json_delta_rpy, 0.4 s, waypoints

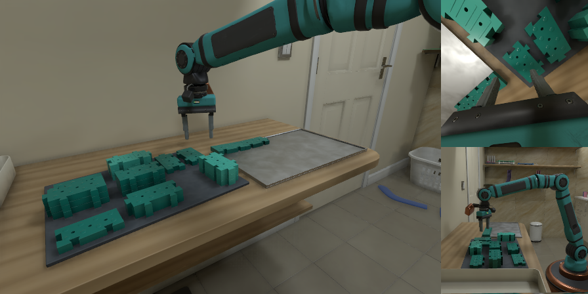R 802 168 86, 0 0 -100, 52 86 -1, 65. Camera 177 508 316, 77 -52 -36, -57 -82 -2

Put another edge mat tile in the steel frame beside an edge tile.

{"arm": {"position": {"x": 6.4, "y": 106.7, "z": -12.5}, "rotation": {"roll": 0.4, "pitch": -0.2, "yaw": 30.2}}}
